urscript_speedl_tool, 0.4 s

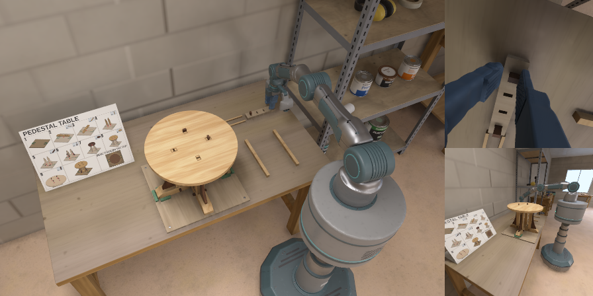R 298 1467 1439, -1 100 0, 41 0 -91, 24. Base. Camera 2247, 2 79 62, 100 -2 0

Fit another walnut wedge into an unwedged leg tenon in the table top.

speedl(in_tool([-0.001, -0.002, 0.009, 0.00, 0.00, 0.00]), a=5)
rq_move(187)
set_base([0.000, 0.000, 0.000])
